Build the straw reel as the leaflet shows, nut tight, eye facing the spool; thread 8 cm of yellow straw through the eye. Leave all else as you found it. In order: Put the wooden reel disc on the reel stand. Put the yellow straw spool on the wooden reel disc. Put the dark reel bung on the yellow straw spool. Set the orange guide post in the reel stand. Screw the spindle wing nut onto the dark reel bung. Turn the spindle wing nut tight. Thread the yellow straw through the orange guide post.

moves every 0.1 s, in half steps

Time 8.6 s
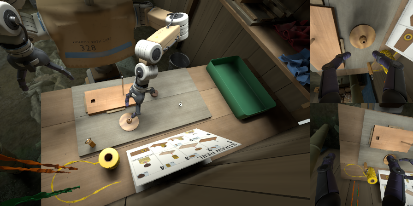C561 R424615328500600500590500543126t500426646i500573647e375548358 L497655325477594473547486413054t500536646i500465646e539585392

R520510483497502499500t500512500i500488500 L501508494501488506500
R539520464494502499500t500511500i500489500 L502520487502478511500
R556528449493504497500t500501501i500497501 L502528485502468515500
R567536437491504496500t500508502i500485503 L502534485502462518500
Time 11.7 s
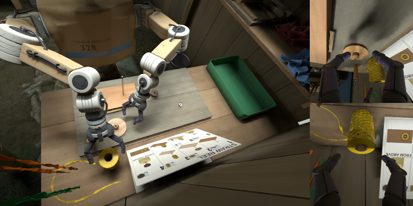C561 R480649272520579442594500533104t500440646i500560647e417581337 L496665319471590467576500435054t500536646i500465646e543596390

L462484484493500507500
L448484473491500508500
L442494470489500509500
L443502472489500509500
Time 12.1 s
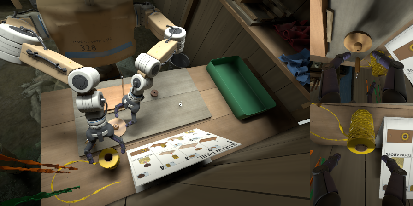C561 R479649272520579442594500533104t500440646i500560647e417581337 L487663314467586462576500435054t500536646i500465646e538598388

L461510482491500508500
L478512490493500504500
L489506497495500503500
hold
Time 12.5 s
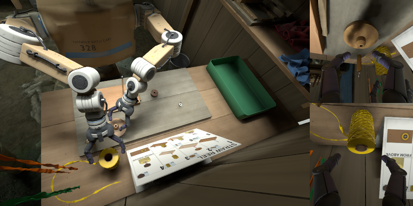C561 R479649272520579442594500533104t500440646i500560647e417581337 L481666311463583458576500435054t500536646i500465646e536601386

hold
L499498503
Lt500495500i500505501
L499504503
L499512503t500495500i500505500
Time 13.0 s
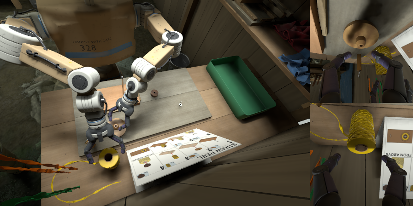C561 R479649272520579442594500533104t500440646i500560647e417581337 L481666310463583457576500435048t500533646i500468647e537602386

L499522503t500494500i500506500
L499530503502500499500t500494500i500506500
L501532502t500494500i500505500
L501528502t500494500i500505500
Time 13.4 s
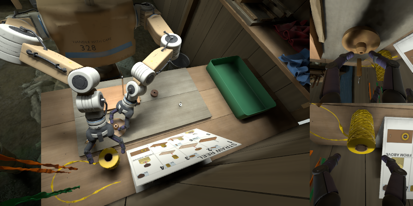C561 R479649272520579442594500533104t500440646i500560647e417581337 L481672310463583458576500435035t500526646i500474647e536605385

L500522504t500494500i500506500
L500512504t500494500
L499504503t500494500i500506500
Lt500495498i500507498
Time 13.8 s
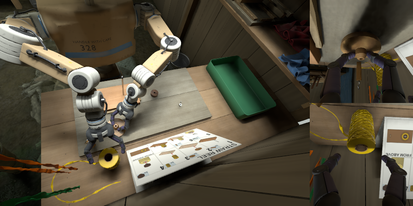C561 R479649272520579442594500533104t500440646i500560647e417581337 L481675310463583458576500435025t500520647i500478647e536607385

L498500504t500488495i500519492
Lt500481491i500530486
Lt500479490i500531484
Lt500478490i500531485
Lt500479491
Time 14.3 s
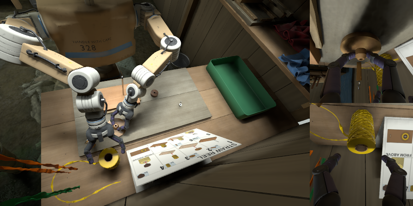C561 R479649272520579442594500533104t500440646i500560647e417582337 L481676310463583458576500435022t500519645i500480646e536607385

hold
L499496503
L499490503
L500480504
L502458515
L504438526501502502500
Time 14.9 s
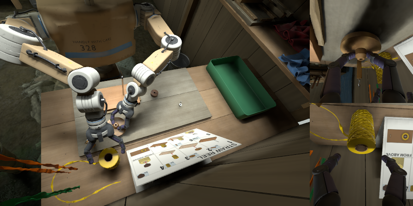C561 R479649272520579442594500533104t500440646i500560647e417581337 L481672312464583458576500435022t500518646i500480646e538605386

L507420538501504502500e523452519
L509410546503506501500e527442525
L510400550503506501500
L507400550504508502500
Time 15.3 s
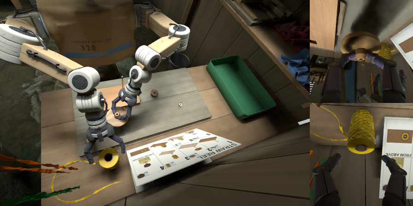C561 R479649272520579442594500533104t500440646i500560647e417582337 L483654320461583460574501432022t500518645i500480646e543594391

L505398551503510501500
L502400553503510501500
L500406561501512502500
L502412572500512500500
